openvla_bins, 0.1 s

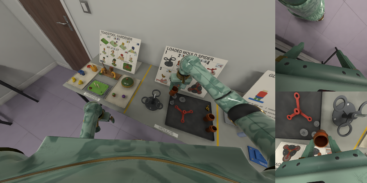R 252 -21 620, 0 55 83, -100 -4 3, 46. L -231 208 648, 0 55 83, -100 -4 3, 110. Base. Camera 660, 0 -55 -83

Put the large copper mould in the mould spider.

111 124 127 128 128 128 86 128 128 128 128 128 128 255 128 128 128
